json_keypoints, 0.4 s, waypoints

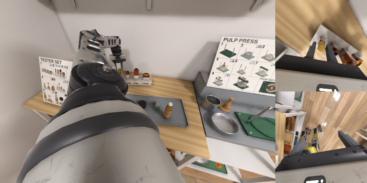R 292 -278 362, 0 0 -100, 0 -100 0, 110. L 190 765 115, 0 0 -100, 100 -9 0, 33. Base. Head 68 43. Camera 71 77 514, 27 67 -69, 93 -38 0
{"right": {"points": [292.4, -278.2, 482.3, 292.5, -213.1, 362.4, 292.5, -343.1, 362.3]}, "left": {"points": [190.2, 765.2, 235.3, 215.9, 762.6, 115.2, 163.3, 767.1, 115.5]}, "base": [0.0, 0.0, 0.000], "head": [1.186, 0.755]}

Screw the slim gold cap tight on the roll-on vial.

{"right": {"points": [292.4, -278.2, 482.3, 292.5, -213.1, 362.3, 292.5, -343.1, 362.2]}, "left": {"points": [189.6, 765.6, 236.4, 207.6, 784.1, 116.3, 171.4, 745.6, 116.5]}, "head": [1.185, 0.755]}
